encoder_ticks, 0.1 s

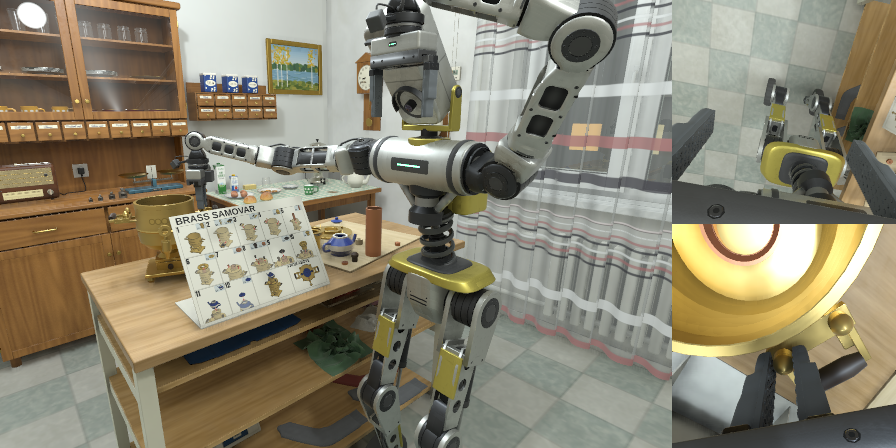R joints 69 70 -43 50 67 -105 12, 404 -639 235, 0 0 -100, -62 -78 0, 16. L joints 158 33 -112 94 146 -107 57, 307 148 528, 0 0 -100, 0 -100 0, 110. Torso joints 467. Base. Camera 854 654 524, -60 -76 -27, -78 62 -1
2834,2849,1558,2618,2808,849,2187,16,3850,2427,775,3112,3712,833,2702,110,467,0,0,2048

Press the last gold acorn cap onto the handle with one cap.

2828,2849,1558,2619,2811,852,2188,0,3850,2427,775,3113,3712,833,2702,110,466,0,0,2048
